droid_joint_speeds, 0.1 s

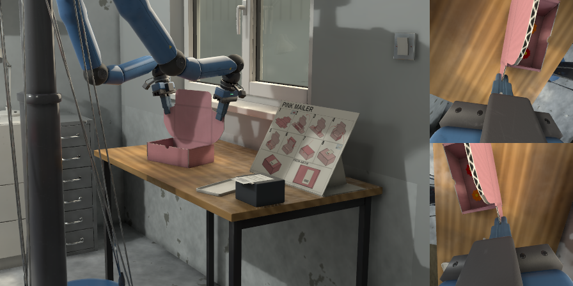R joints -10 33 60 17 -96 -93, 595 -54 949, -10 28 -96, 97 25 -3, 2. L joints 10 13 90 18 -103 -81, 520 226 947, 5 -29 -96, -97 -26 3, 2. Torso joints 803. Base. Camera -854 -2113 1312, 56 81 -18, 82 -57 0

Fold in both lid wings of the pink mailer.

[-0.01, -0.18, 0.32, 0.02, -0.02, 0.38, 1.00, -0.05, -0.13, 0.20, -0.07, 0.10, 0.37, 1.00, 0.000, 0.000, 0.000, 0.00]
